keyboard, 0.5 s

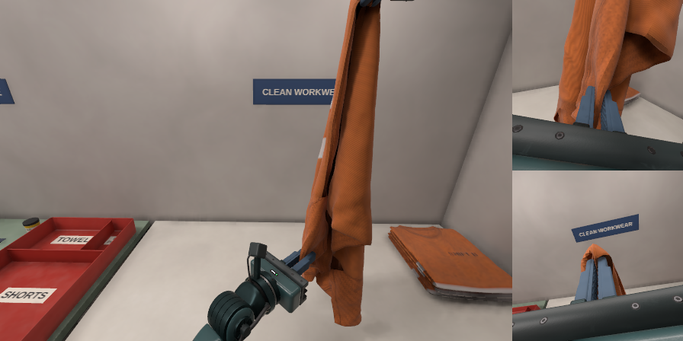R 178 -120 424, -2 18 98, 100 0 2, 4. L 113 363 399, 74 0 67, 67 1 -74, 10. Base. Head 3 22. Camera 1466, 0 37 93, 100 0 0

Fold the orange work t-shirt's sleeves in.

R> x2 L> d1 x8
